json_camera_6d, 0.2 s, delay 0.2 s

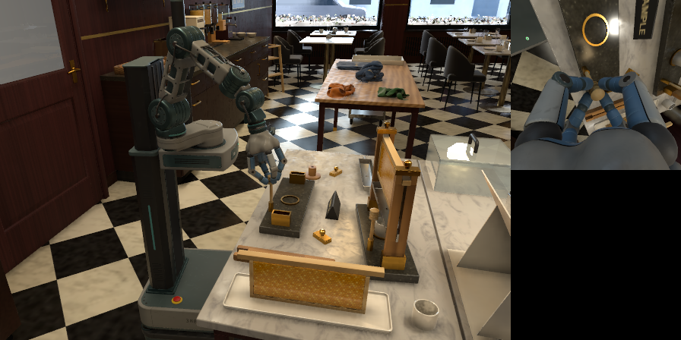R 51 26 1314, 26 93 25, 31 17 -94, 20, tips 0 -20 156, 19 0 156, 0 20 156, -20 0 156. Base. Camera 712, -1 -91 -41
{"arm": {"position": [0.051, 0.026, 1.314], "rotation": [0.916, -0.318, 0.246, 0.310, 0.168, -0.936], "gripper": 0.020, "thumb": [0.000, -0.020, 0.156], "index": [0.019, 0.000, 0.156], "middle": [0.000, 0.020, 0.156], "ring": [-0.020, 0.000, 0.156]}, "base": [0.000, 0.000, 0.000]}

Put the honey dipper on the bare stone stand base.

{"arm": {"position": [0.051, 0.026, 1.314], "rotation": [0.916, -0.318, 0.246, 0.309, 0.168, -0.936], "gripper": 0.028, "thumb": [0.000, -0.024, 0.157], "index": [0.025, 0.000, 0.157], "middle": [0.000, 0.025, 0.157], "ring": [-0.024, 0.000, 0.157]}, "base": [0.000, 0.000, 0.000]}
